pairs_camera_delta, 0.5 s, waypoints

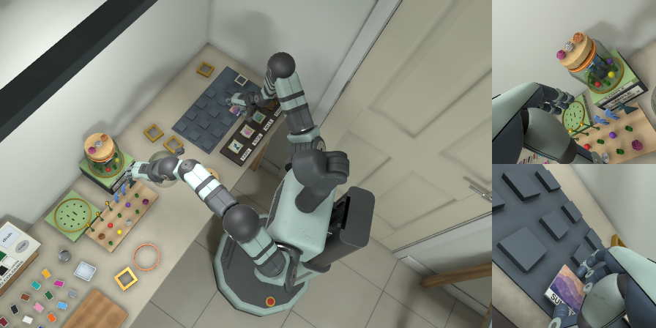R -43 -235 1750, -13 39 91, -82 -56 12, 26, tips 13 12 91, 14 65 92, 5 37 55, -8 34 50. L -328 40 1314, -14 39 91, 95 31 1, 81, tips 13 10 103, 18 -89 104, 3 -89 105, -11 -90 102. Base. Camera 1526, 14 -39 -91

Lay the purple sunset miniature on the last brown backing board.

R: position x=+56 y=-22 z=-16 grip=-15 thumb thumb_x=+0 thumb_y=+5 thumb_z=-1 index index_x=+1 index_y=-5 index_z=-1 middle middle_x=+0 middle_y=+0 middle_z=-1 ring ring_x=+0 ring_y=+1 ring_z=-1 | L: position x=+0 y=+0 z=+0 rotation rx=+0.1 ry=+0.0 rz=+0.0 | base forward=+0 left=+0 turn_left=+0.0
